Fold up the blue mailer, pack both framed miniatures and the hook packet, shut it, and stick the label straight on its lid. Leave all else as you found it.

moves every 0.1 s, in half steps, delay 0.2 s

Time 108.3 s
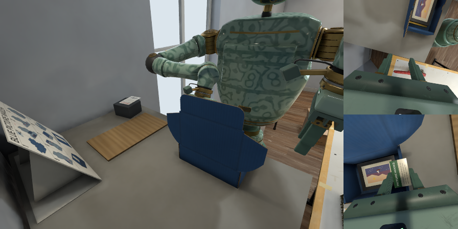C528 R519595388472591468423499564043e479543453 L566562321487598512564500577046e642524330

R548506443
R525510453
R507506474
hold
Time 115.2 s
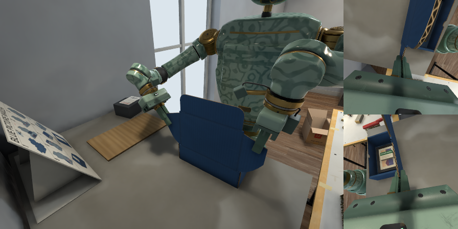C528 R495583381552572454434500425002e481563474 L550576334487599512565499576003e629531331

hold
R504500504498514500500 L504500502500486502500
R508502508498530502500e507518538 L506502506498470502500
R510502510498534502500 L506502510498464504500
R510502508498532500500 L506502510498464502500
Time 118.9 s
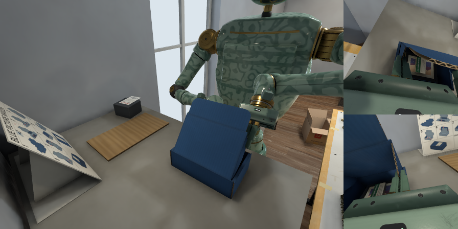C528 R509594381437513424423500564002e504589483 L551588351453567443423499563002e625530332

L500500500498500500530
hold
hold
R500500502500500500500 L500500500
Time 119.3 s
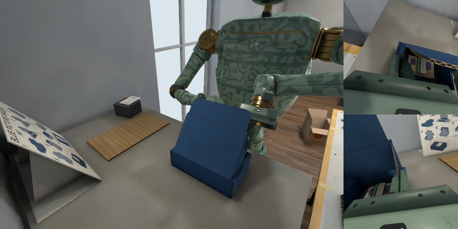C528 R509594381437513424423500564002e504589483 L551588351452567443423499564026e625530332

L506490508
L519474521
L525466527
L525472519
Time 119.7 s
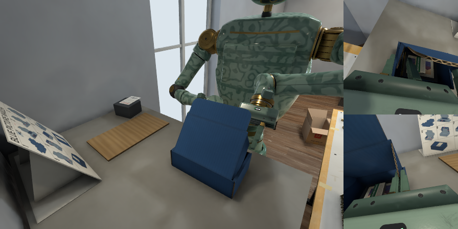C528 R509594381437514423423500564002e503589483 L552586352452567443423500564032e624530332

L532480499500502496500
L545484471500506494500e570478486
L547482459502514488497
L537474467501522480500
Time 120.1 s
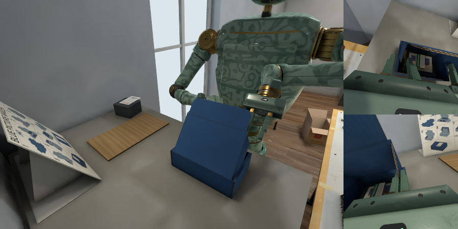C528 R509594381437513423423500563002e503589483 L558581354453567443424501565032e627526331

L525468475501524478500
L521466477501526476500
L517466479501528476500
L512464484501528476500
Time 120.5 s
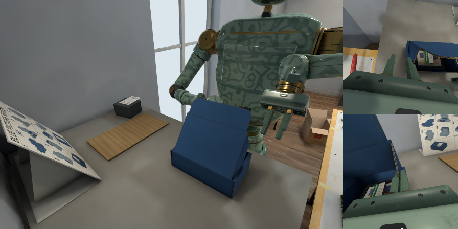C528 R509594381437514423423500564002e503589483 L566575347454574452437510577029e646520330

L502464490501528476503
L492464496501528478500
L486466500501530480504
L482464503501530480500
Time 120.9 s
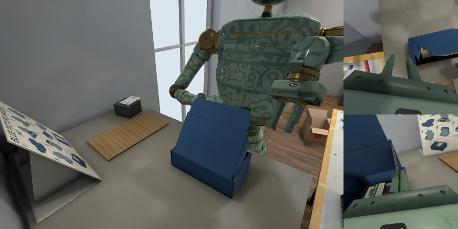C528 R509594381437514424423500564002e503589483 L567567344458583462458519589032e654513332

L482464503499530480504
L482462503499532480500
L482466503499530480505
L478470505499530480500
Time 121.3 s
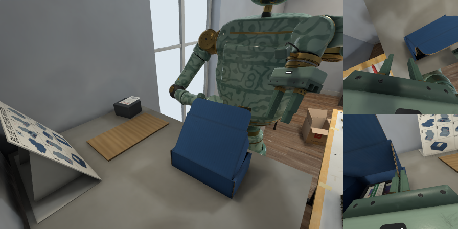C528 R509594381437513424423500564002e503589483 L564560344463588471479523595040e651507332

L468478507501530480507
L454488511501530482500
L444496516501532482506
L442502516502532484500
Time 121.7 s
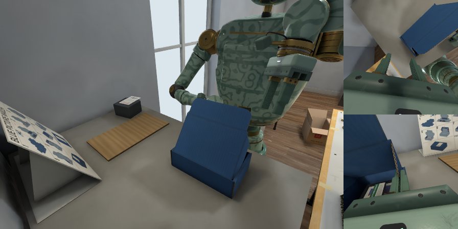C528 R509594381437513424423500564002e503589483 L557553345472594480509523597052e643503333

L440504516502532484506
L438504518502532484500
L440504518500532484506
L440504516500532484500
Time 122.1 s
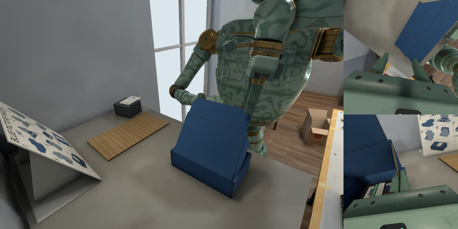C528 R509594381437513424423500564002e503589483 L544554348481597487536519591064e626502335

L441504520502528486505
L441506528502526488500
L441510544500518490500
L442514564498508496500
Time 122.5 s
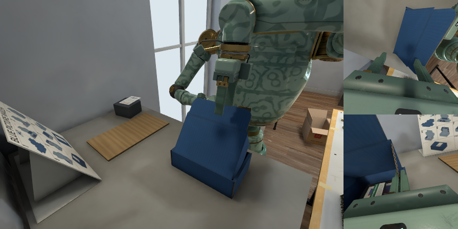C528 R509594381437513424423500564002e503589483 L530555353491599492558512580075e608504341

L456514559
L481506531
R502500500
hold
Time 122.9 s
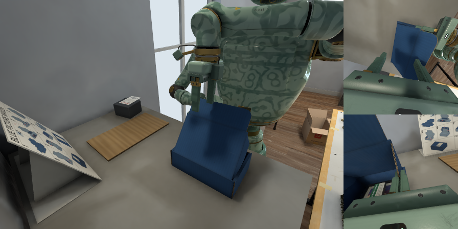C528 R509594381437513423423500563002e503589483 L520558363494600492564510576075e594505350

hold
L508512510
L517524520500498500500
L521528523
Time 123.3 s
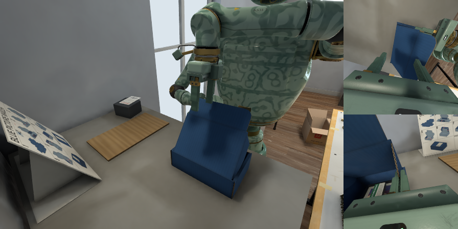C528 R509594381437513424423500564002e504590483 L520558364493599492564510577075e593505351

L521528523
L517530518
L512536516
L508544510
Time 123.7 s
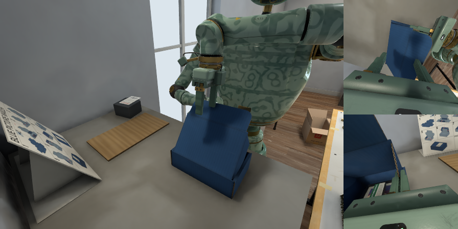C528 R509594381437513423423500564002e504590483 L524564369493599492563510577075e595507349

L504546504500500500496
L500546498500500500500
L498546494502500498484
L494544490
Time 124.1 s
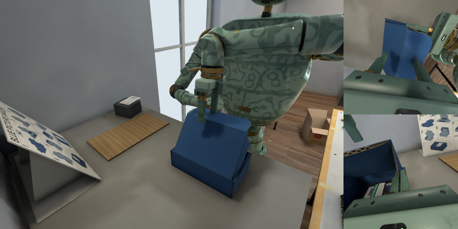C528 R509594381437513424423500564002e504590483 L525573371494600493563509577072e595511347

L492542488498500500488
L492532488490500508500
L492518488480500517489
L492512486475500521500
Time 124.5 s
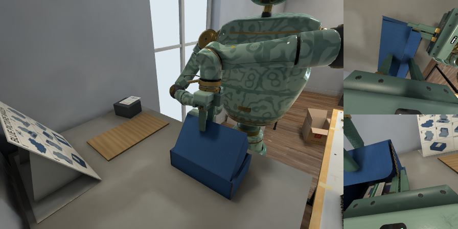C528 R509594381436513424423499564002e504590483 L524581370494600493563509577044e594517347

L492510488475500521497
L494506490484498512500
L498504496494498504500
hold
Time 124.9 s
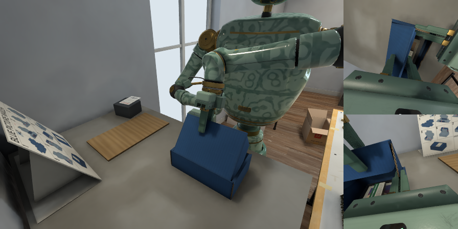C528 R509594381437513424423499564002e504590483 L523583368480595477561530574032e596517346

hold
R502500502500498498520
hold
hold
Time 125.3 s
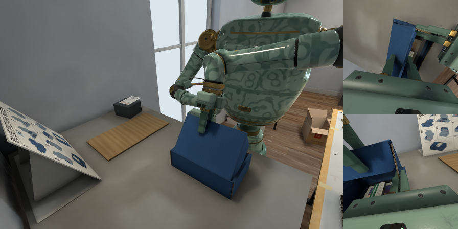C528 R509594381437514424423499564002e504590483 L523583368480595476560532574032e596517346

hold
R502498502
R515496518
R525494533e509504518
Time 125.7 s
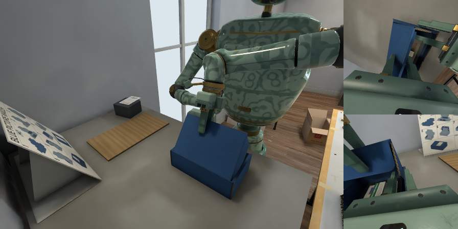C528 R510594381437514423423500563022e503589483 L522583368480595476560532574032e595517346

R523494535e507502520
R509494534e501498524 L500502498498500502500
R473496545500500502500e473476547 L504512504488500510500
R438498556504498504500e448448568 L510522512477500519500
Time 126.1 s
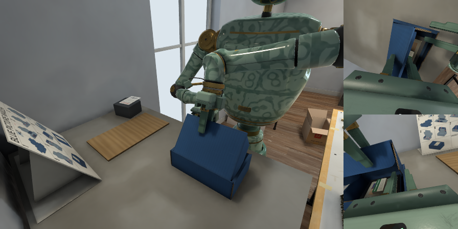C528 R514593387437514423423500563022e505590487 L522583368480595476560532574032e596517346

R422496554512492512500e432424570 L512528516471500521500
R423494546521486517500e430410566 L510530514473500521500
R425494542525484519500e440402562 L508530512475500523500
R423494542527484521503e452394561 L508532512473500523500e473512523
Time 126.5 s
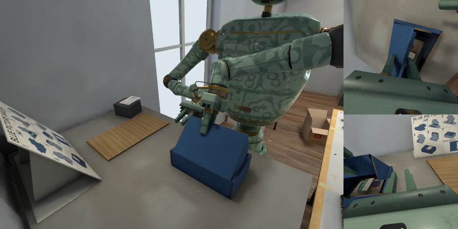C528 R500592399440515422420491559022e494579500 L525587370468586460554552566032e595517347

R427494546527484521500e468396559 L508534512473500523500e467518529
R431494552525484521500e480396561 L506532510477500521504
R438494560525484521500 L504520508498500504500
R444494570527484521500 L504506506518500485503
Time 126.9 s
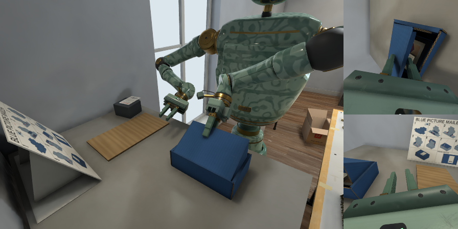C528 R484591409447522418417467545025e483557513 L527594372454568443543573553034e589520351

R452494579527484521500 L506502506525500477500
R461494589525484519500 L506500506527500477510
R467494595525484519500 L508500508529500477500
R469494597525484521503 L508500510529500477511
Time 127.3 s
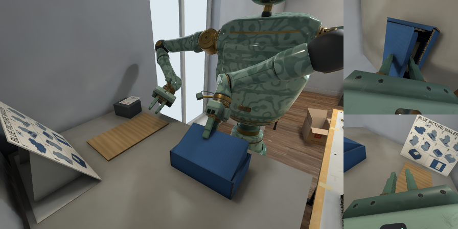C528 R472589425453530417420447526025e484534527 L528596374461579452550562561052e590520351

R469494595525484521500 L510502512527500477500
R467494597525484521500 L512502512527500477515
R467496599525484519500 L514502516527500477500
R469494599525484519500 L515504518527500479500
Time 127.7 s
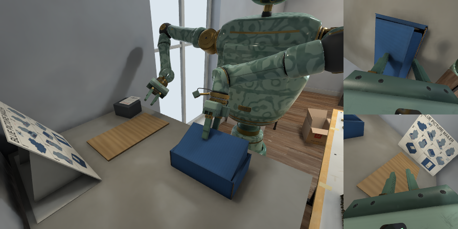C528 R464588447458539418428431504028e492512536 L529596376476592470559538571077e593520348

R469494597525484521500 L515522518527500477500
R467496599525482521503 L510534512527500479500
R467496597525482519500 L506530506518500487500
R469494599525484521500 L504520502506500494500
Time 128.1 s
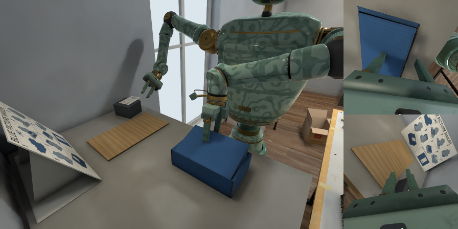C528 R457587469461548421440422482028e500497538 L532598379492599490563513577079e595523346

R469492599525484521500 L502514502
R467494599525484519500 L502512502502500498500
R465494599525484521500 L502510500
R469496591523486519500
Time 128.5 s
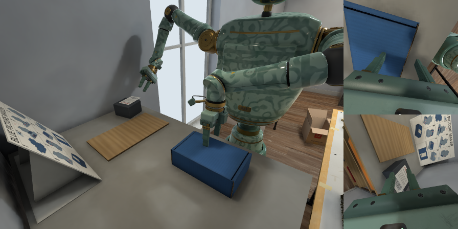C528 R451586489462555426455419463031e502490535 L532602380496600495563506577079e594527347

R470494571516492514500
R506502502498496496500 L496498508500500500500 B500500500
hold
hold
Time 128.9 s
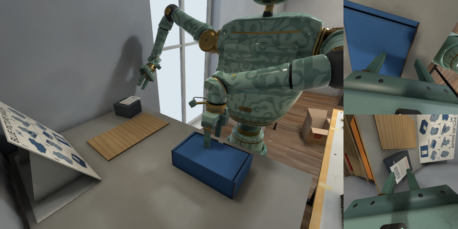C528 R447586498461559430465419452031e501489534 L533603379496600496563505577079e595528346

hold
hold
R498508504496502506500 L500480502
R496516504492506512500 L502460496500500500487
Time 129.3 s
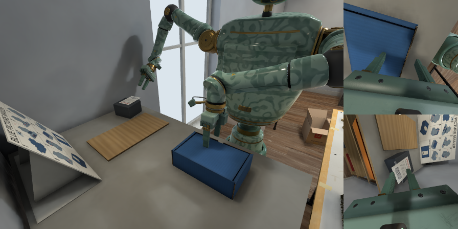C528 R448587499462559429465420452031e501489534 L532602380496600497564505577079e595528346

R496526506486512516500 L511452476502500502500
R496532506483518523500 L523454449504500506473
R496534506483520527500 L530464431508502508500
R494534506483520527500 L532476423508502508482
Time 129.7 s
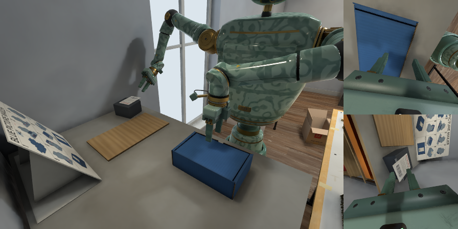C528 R447591500451550428470413460031e502495538 L534594376494600498563505577052e598524344

R488534500481516525500 L534482421508500506500
R482530493483512523500 L534482421508500506481
R475520479486508516500 L534482421508502508500
R469510469490504510500 L534482423508502508491
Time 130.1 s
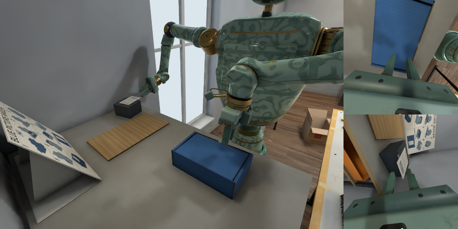C528 R445599501434528430484404476031e499511542 L541589359488599504564504577014e614523335

R473504471 L526484439506500506500
R479500479 L519488457504500504500
R490500490 L509494478502500502500
hold
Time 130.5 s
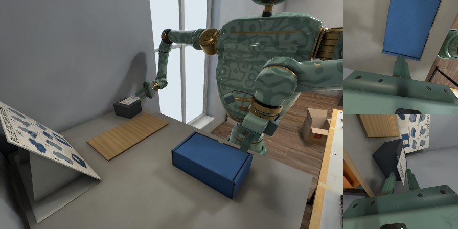C528 R439601495431520430490402482031e494520540 L547585344483598510564504577000e628525331

hold
R500498500500500500469
hold
hold
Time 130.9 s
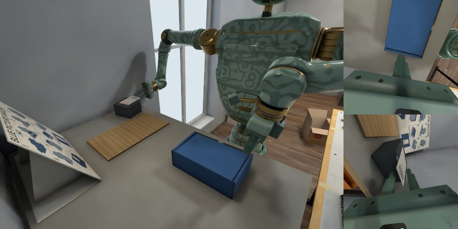C528 R438601494431520430490402482030e494520539 L548584342482598510564504577000e630525331

R502506502
hold
hold
hold
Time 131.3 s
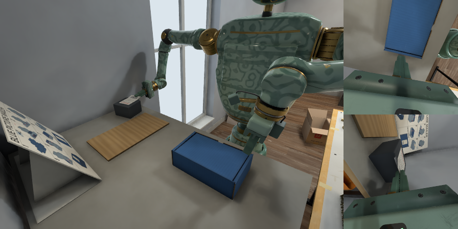C528 R438600494431518430491402483000e494520539 L548584342482598510564504577000e630525331

hold
hold
hold
L498498502
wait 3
R502498504
R504488504
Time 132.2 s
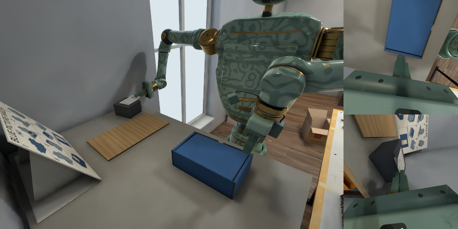C528 R438600494431518430491402483000e494520539 L548584342482598510564504577000e630525331

R504472506
R506458508
R502440500502498498500
R500430488504498498500
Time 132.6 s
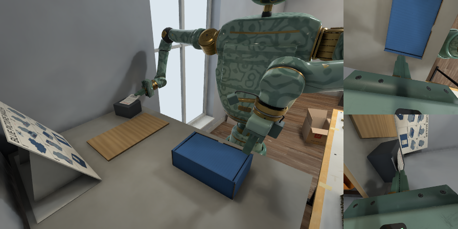C528 R438597494431520430490402482000e496517541 L548584342482598510564504577000e630525331

R509440460506502498500
R524458431504504498500
R534480415502504498500
R537496409502504498500
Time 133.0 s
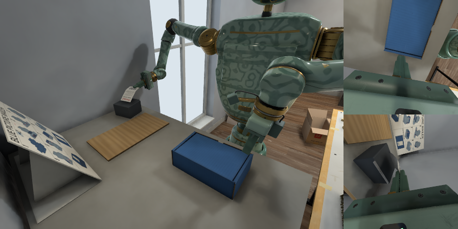C528 R439584490431523431489403479000e503505544 L548584342482598510564504577000e630525331

R539504409502506498500
R539504409502506500500
R539502409502504500500
R539502407502504500500
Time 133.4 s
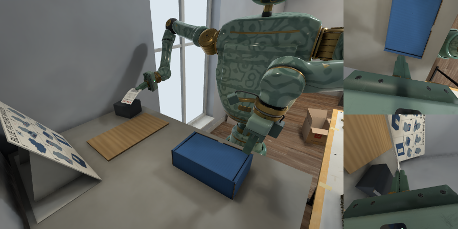C528 R447582471428525435486403478000e501507543 L548584342482598510564504577000e630525331

R541502407502506498500
R539504411502506498500
R539504409502506500500
R541504407502506500500
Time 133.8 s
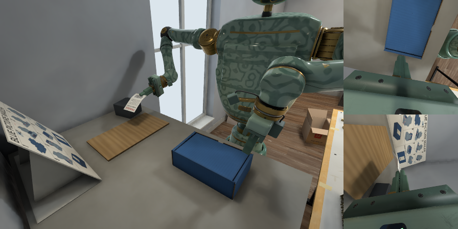C528 R456583450426527438484404477000e492519537 L548584342482598510564504577000e630525331

R541502407500506498500
R539502409500506498500
R539504409502504500500e471578397
R541502409502504500500
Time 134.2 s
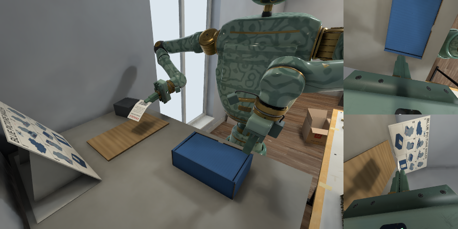C528 R465583429424528442482404477000e482537522 L548584342482598510564504577000e630525331

R545502411502506498500
R552502416502506498500
R566500426
R578498436e535570405
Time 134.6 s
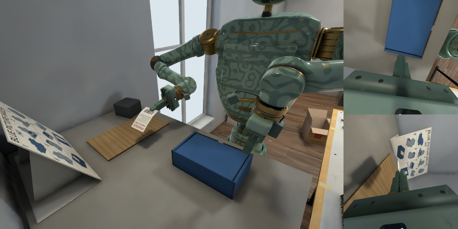C528 R474584409422530445481405476000e478555498 L548584342482598510564504577000e630525331

R584498444500500500500e545566411
R586498446e558566414
R588498445500500498500e568564418
R587498447e574554422
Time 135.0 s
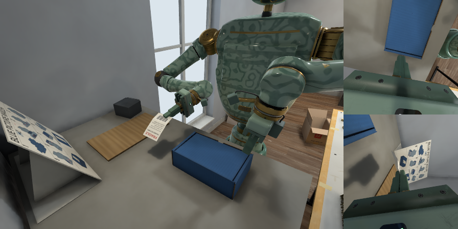C528 R491584394421531447480405476000e485571477 L548584342482598510564504577000e630525331

R587498447502500500500e578544426
R586498446
R586498446
R585496448500498498500
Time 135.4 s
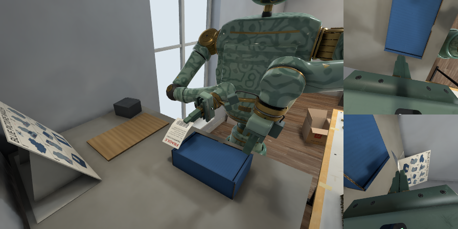C528 R510584382421532447479406475000e502583459 L548584342482598510564504577000e630525331

R569498458
R549498471
R526498485
hold
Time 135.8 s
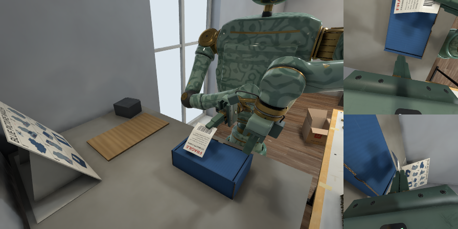C528 R528584371421533448478406474000e520588446 L548584342482598510564504577000e630525331

R500500502
hold
hold
hold
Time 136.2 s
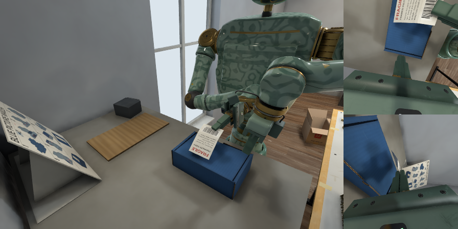C528 R531584369422533447478406474000e523588444 L548584342482598510564504577000e630525331

hold
R500500502
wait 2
R496506500502502500500
R494514500504502498500 L498500502
R494524500504502498500 L488502510498500496500
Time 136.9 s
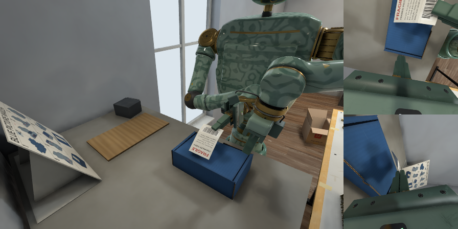C528 R531584369422533447478406474000e523588444 L548584342482598510564504577000e630525331

R496530504504502498500 L473504519494500492500
R500530508 L455506529490500488500
R506528512 L443508540486500484500
R508530512 L439510546486498484500
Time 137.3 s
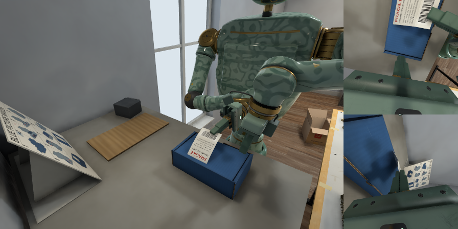C528 R530589369421535449476407472000e523588445 L545585344485599508564503576000e625524332

R508530510 L441516550488498486500
R506524508 L445524550492500492500
R504516504 L449530551
R502508502 L461538549
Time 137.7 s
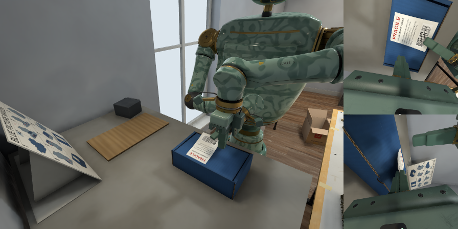C528 R532596371421536450476407471000e523590448 L532588354497600499564503577000e604522340

L471540543
L487532526
L498522512
L502518506
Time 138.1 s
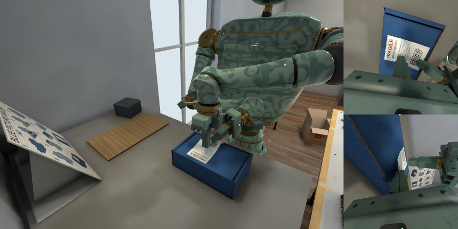C528 R532598372421536449476407471000e523591449 L523595363499600497564503577000e593527348

R502498500500500500514 L502516502
R500496500 L502516500
R502494502 L502514500
R508492510502500498500
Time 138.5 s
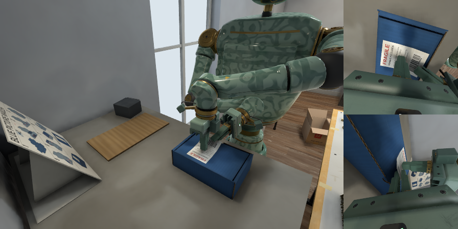C528 R532598372421536450476407471014e523591449 L522601366498600497564503577000e592530349

R515494520
R513498526504500496500 L502508498
R505500530508500494500 L502506498
R485498532510502494500e507518532 L502496500
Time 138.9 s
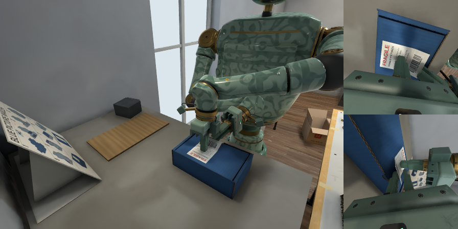C528 R533597373422537450475408471014e525592450 L522601366497600497564504576000e592531349

R469496531510502494500e495514534 L500486500498500498535
R465496531510500492500 L500482500
R469496529508500492500 L500486500500500500540
R482496517506500496500 L500492500500500500536
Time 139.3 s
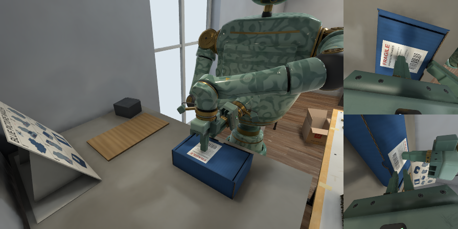C528 R532597380424544452471411465014e526595457 L523601366498600497564503577000e592530349

hold
R500500500
L502500500500500500515
L500502502
